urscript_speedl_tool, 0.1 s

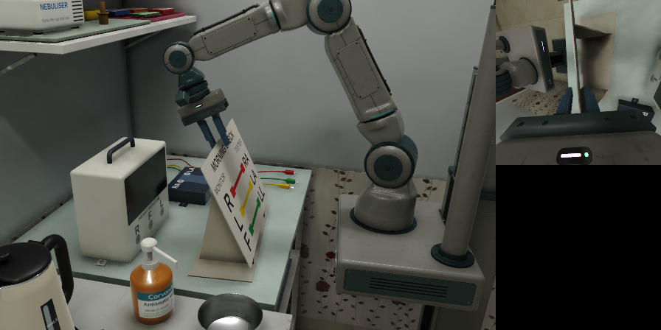R -62 378 1069, 42 91 -5, -90 42 12, 22. Base. Camera 645, 1 38 93, 100 -2 0

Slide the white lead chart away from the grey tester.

speedl(in_tool([-0.012, 0.005, 0.036, 0.00, 0.00, 0.00]), a=5)
rq_move(204)
set_base([0.000, 0.000, 0.00])
